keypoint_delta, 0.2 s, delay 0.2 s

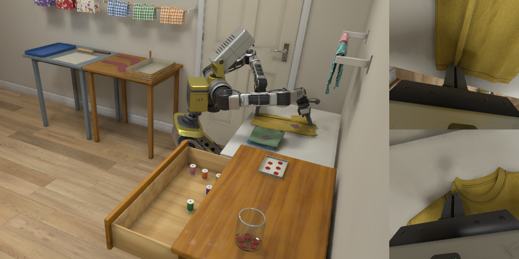R 758 867 1803, 45 88 -16, -34 0 -94, 4. L 446 870 1915, 0 100 0, -33 0 -94, 3. Base. Camera 1644, 2 46 89, 100 -5 0

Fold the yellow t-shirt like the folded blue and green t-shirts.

R501493496497502495500502504 L499492497500500504497500496 B500500500
